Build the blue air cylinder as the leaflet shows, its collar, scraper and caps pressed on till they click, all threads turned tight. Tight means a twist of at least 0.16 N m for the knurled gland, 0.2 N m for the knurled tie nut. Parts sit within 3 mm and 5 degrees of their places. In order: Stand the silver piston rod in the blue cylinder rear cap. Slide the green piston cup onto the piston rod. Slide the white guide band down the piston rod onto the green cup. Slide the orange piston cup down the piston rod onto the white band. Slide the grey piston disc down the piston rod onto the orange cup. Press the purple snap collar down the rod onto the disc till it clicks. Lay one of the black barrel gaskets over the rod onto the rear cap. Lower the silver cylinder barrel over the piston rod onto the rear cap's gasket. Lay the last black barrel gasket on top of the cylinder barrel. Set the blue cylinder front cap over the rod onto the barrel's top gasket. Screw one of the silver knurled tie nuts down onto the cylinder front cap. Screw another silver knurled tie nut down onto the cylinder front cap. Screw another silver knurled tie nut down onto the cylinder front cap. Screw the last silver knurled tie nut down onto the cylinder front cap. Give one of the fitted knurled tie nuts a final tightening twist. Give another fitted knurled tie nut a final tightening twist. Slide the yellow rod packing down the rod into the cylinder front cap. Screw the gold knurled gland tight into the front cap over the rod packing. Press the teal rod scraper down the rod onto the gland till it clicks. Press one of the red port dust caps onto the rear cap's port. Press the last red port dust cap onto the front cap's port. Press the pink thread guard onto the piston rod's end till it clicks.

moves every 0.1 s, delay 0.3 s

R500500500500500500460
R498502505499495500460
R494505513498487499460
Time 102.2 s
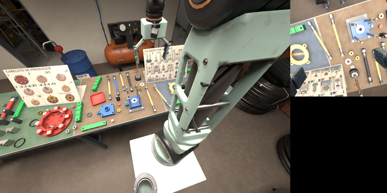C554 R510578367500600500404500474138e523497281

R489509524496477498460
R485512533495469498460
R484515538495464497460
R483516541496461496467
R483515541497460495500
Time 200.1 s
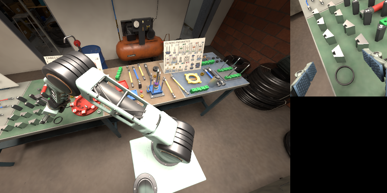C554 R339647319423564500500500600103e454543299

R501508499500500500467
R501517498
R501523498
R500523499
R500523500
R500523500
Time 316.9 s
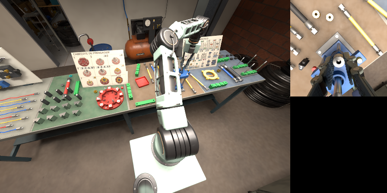C554 R579621415500600500598500483024e521548349

R498501500500440500500
R499500499500440500500
R500500499500441500500e505492495
R499500499500441500500
R499500500500440500500
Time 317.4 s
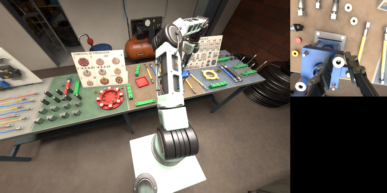C554 R579621415500600501560499580030e523543347

R500499499500441500500
R501500499500440500500e508492495
R500500499500440500500
R500500499500440500500
R501499500500441500500
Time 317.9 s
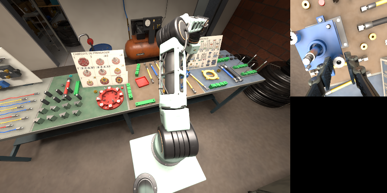C554 R579621414500600501456499590030e527538344

R501500500500441500500e509495496
R500500500500440500500
R500500500500440500500
R501499500500440500500
R501500500500440500500
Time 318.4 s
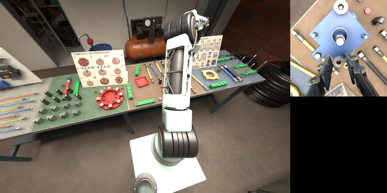C554 R579621414500600501400500501030e532535341

R500500501500440500500e509496496
R500500501501440500500
R500500501501440500500
R501500500500439499500
R500500501500448499484
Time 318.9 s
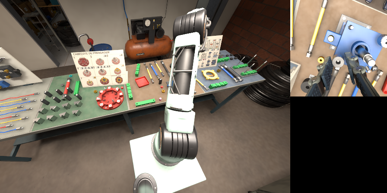C554 R579621414500600500455500411030e538532338

R499500501500490500500
R500500500500535500500e491503504
R500500499500556500500
R500500499500560500500
R500500499500559500500
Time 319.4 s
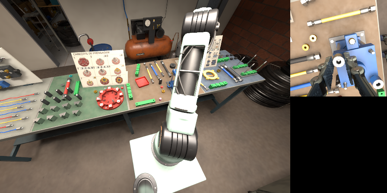C554 R579621414500600501517500401024e541531338

R500500499500559500500e487505505
R499500499500560500500
R499500499500560500500
R499499499500561500500
R499499499500560500500e488507506
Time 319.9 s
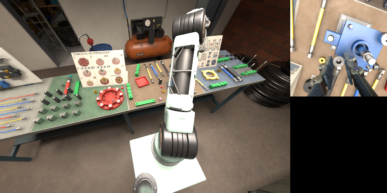C554 R579621414500600501419501441024e535533340

R499499499500559500500
R499499499500559500500
R499499499500559501500
R499499500500560501500e490509506
R499499500500560500500
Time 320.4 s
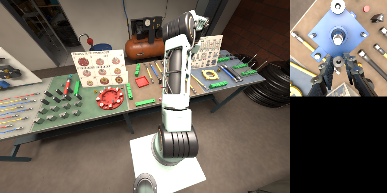C554 R579621414501600501412500547024e529537342

R499499500500560500500
R499499500500560500500
R500499500500560500500
R500499500500560500500e493511505
R500499500500559500500
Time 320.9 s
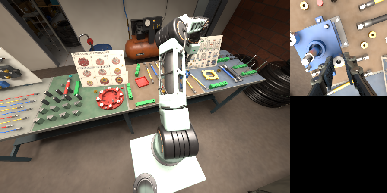C554 R579621414500600500503500600024e524542346

R500499500500559500500
R501499500500560500500e494510505
R501499500500560500500
R501499500500555500500
R501499500500534500500
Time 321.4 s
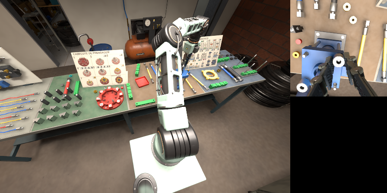C554 R579621414500600500591500540024e521547348

R501499500500513500500
hold
hold
R500499500500475500510e501498499
R500499500500450500506
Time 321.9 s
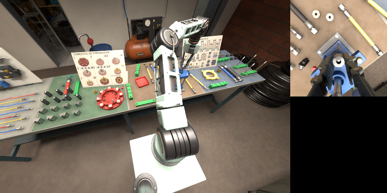C554 R579621415500600500597500477024e520549349

R500499500500440500500
R500499500500440500500
R499499500500440500500e504492496
R499499499500440500500
R499500499500440500500
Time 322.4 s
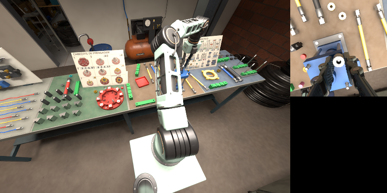C554 R579621415500600500589500545024e522545348

R500500499500441500500
R499501499500441500500e506492496
R499500499500441500500
R500500500500441500500
R501500499500440500500
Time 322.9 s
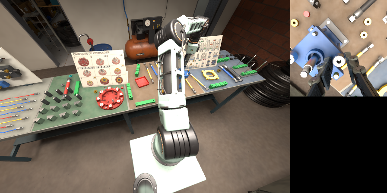C554 R579621414500600501499499600030e525540345

R501500499500440500500e508494496
R500499500500440500500
R500500500500440500500
R501500500500440500500
R501500500500440500500
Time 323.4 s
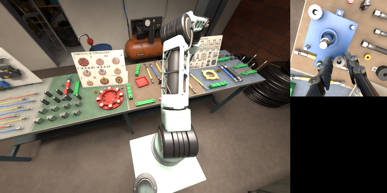C554 R579621414500600501410500544030e530536342

R500499501500441500500
R500500500500441499500e508495496
R501500500500440499500
R500500501500441500500
R501500501500440500500
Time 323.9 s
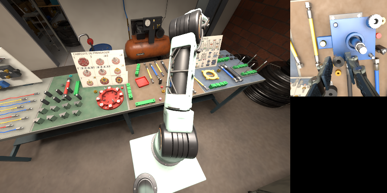C554 R579620414500600501421500439030e536533339

R500500501500440500500e509498496
R499500501500449500484
R499500500500490500500
R501500499500535500500
R500499499500556500500
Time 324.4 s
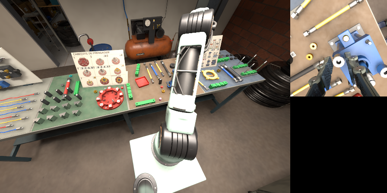C554 R579621414500600500520500402030e541531337

R500499499500560500500
R500499499500560500500e487504505
R500499499500560500500
R500499498500560500500
R500499498500559500500
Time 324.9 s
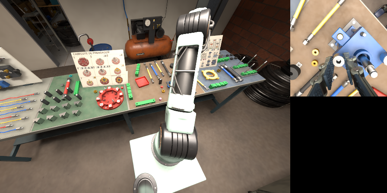C554 R579621414500600501452501413024e537533339

R499499498500560500500e487506507
R499499499499559500500
R499499499499559500500
R499499499500560500500
R499499499500560500500
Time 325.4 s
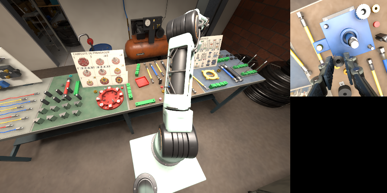C554 R579621414500600501400500505024e531536342

R499499499500560500500e490509506
R499499499500559501500
R499499500500560501500
R499499500500559500500e491510506
R499499500500559500500
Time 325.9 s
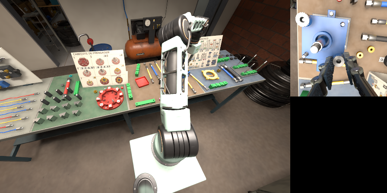C554 R579621414501600501460500592024e526540344

R499499500500559500500
R500499501500560500500
R500499501500559500500e493511505
R500499501500560500500
R501499501500560500500
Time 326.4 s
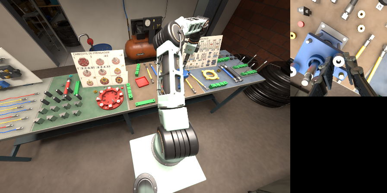C554 R579621414500600501565500576024e522545347

R501499501500556500500
R501499501500535500500
R500500499500483500500
hold
hold
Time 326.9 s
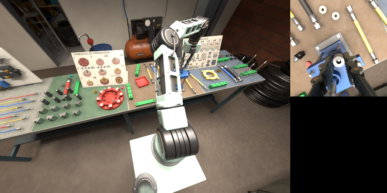C554 R579621415500600500599500483024e520549349

hold
hold
R500500498500476500510e500499500
R499500498500452500506
R499500499500443500500
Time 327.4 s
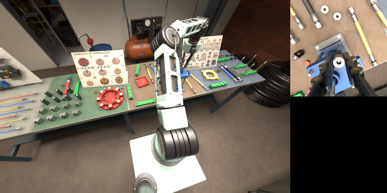C554 R579621415500600501600500505024e521547348

R499500500500446500485
R500500500500464500500
hold
hold
hold
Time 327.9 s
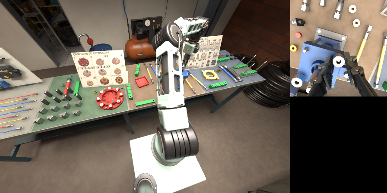C554 R579621414500600501562499579025e523544347

hold
R499500500499503500500
R499500500499519500500
R500500500500536500500e495508504
R500500500500541500500
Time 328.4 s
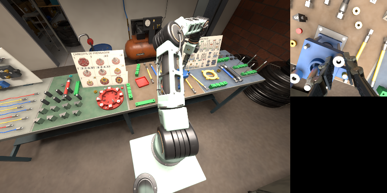C554 R579621414500600501562499579024e523544347

R500500500500538500500
R500500500500530500500
R500500499500524500500
R500500500500517500500
R500500500500512500500
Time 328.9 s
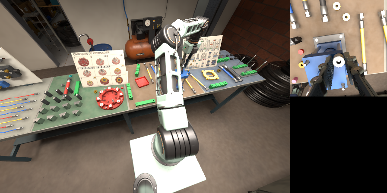C554 R579621415500600500596500527024e521547348

R500500500500507500500
hold
hold
R500500500500512500500
R500500500500522500500
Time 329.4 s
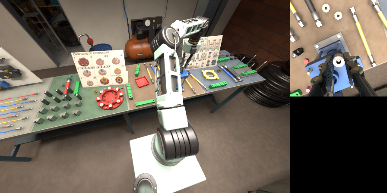C554 R579621415500600500600500509024e521547349

R500500500500523500500e497506503
R500500499500518500500
R500500500500510500500
hold
hold
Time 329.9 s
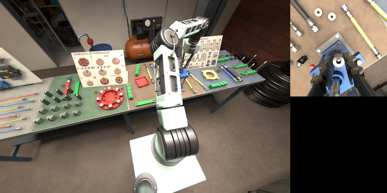C554 R579621414500600500598500480024e520549349

R500500500500501500510
R500500500500501500506
R500500500500500500500
hold
hold
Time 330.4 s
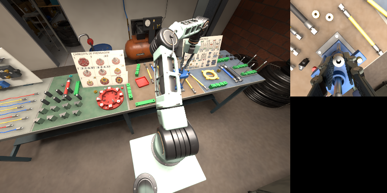C554 R579621414500600500597500477032e520549349

hold
R500488500
R500475500
R500461500
R498458500500497500540
R483473503500484500500
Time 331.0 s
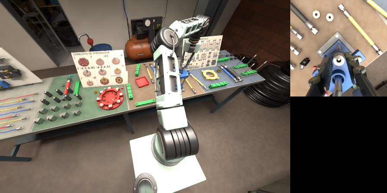C554 R579616414500600500597500478030e521547348

R468493505500470500500e482494495
R457509507499462500500
R456518507499459500500
R457521507500458500500
R456521507500458501500
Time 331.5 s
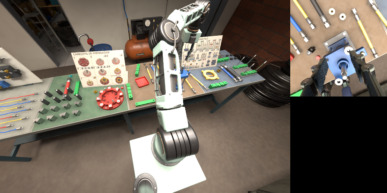C554 R567606416500600500599500516065e516542345

R454520507500458501500e478501495
R456520507500458500500
R456521507500458500500
R456521507500458501500
R456521507500458500500
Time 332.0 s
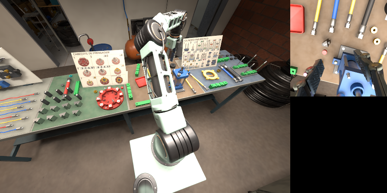C554 R543617420500600500558500581070e504541342

R457520507500459500500
R457519507500460501500e486508499
R463517506500465501500
R469515505500470500500
R476511504500477500500
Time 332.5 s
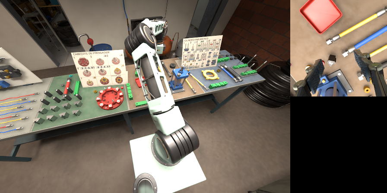C554 R520628424500600500485500599070e496544341

R484507502500485501500
R490505501500490501500
R495503501
hold
hold
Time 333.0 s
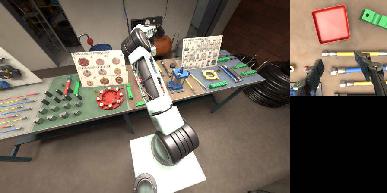C554 R508634425500600499448501585070e493547341

hold
B502498500
B506493500
B512485500
B519477500
R501500501500500500500 B524472500
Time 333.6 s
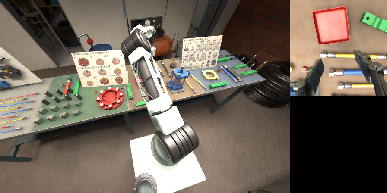C554 R507634426500600500447500585070e494547342

B526469500
B526469500
B525470500
B522474500
B518479501
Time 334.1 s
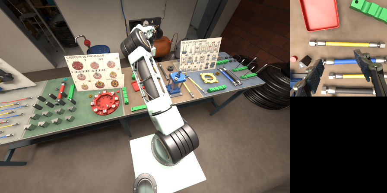C554 R507634426500600500447500585070e494547343

B512486501
B505494500
B508496499
B520492499
B535485500
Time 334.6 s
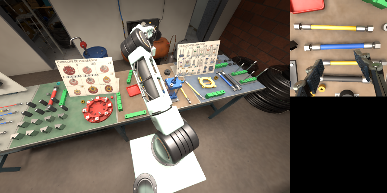C554 R507634425500600499447500585070e493547341

B544480500
B545479500
B538483499
B526489499
B511495500
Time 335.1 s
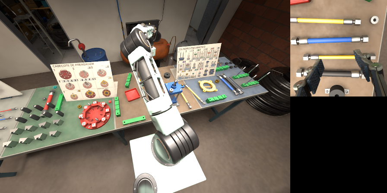C554 R507634425500600500447500585070e493547343

hold
hold
hold
hold
hold
